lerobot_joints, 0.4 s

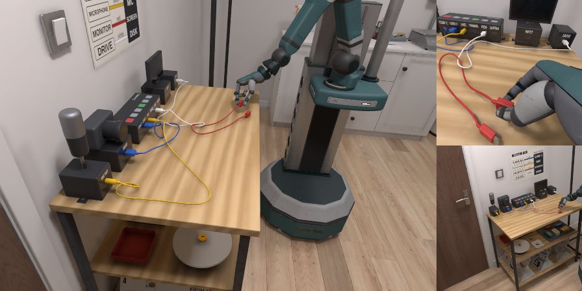R joints 66 13 138 -18 51, 287 -430 49, 56 -12 -82, -25 -97 -3, 0, tips 15 36 124, 16 59 125, 7 43 69. Torso joints 480. Base. Camera 1334 -423 525, -83 -7 -55, -12 99 5
{"j1.pos": 66.4, "j2.pos": 13.0, "j3.pos": 137.6, "j4.pos": -18.2, "j5.pos": 50.9, "grip.pos": 0, "thumb_x.pos": 15.4, "thumb_y.pos": 35.8, "thumb_z.pos": 124.2, "index_x.pos": 15.9, "index_y.pos": 58.6, "index_z.pos": 125.3, "middle_x.pos": 6.6, "middle_y.pos": 43.4, "middle_z.pos": 69.0, "t1.pos": 480.0, "forward.pos": 0.0, "left.pos": 0.0, "turn_left.pos": 0.0}

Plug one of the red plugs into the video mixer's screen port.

{"j1.pos": 66.5, "j2.pos": 12.3, "j3.pos": 137.6, "j4.pos": -17.4, "j5.pos": 50.8, "grip.pos": 0, "thumb_x.pos": 16.2, "thumb_y.pos": 42.5, "thumb_z.pos": 122.3, "index_x.pos": 16.8, "index_y.pos": 52.8, "index_z.pos": 123.4, "middle_x.pos": 6.6, "middle_y.pos": 43.4, "middle_z.pos": 66.0, "t1.pos": 480.0, "forward.pos": -0.3, "left.pos": 0.0, "turn_left.pos": 0.0}
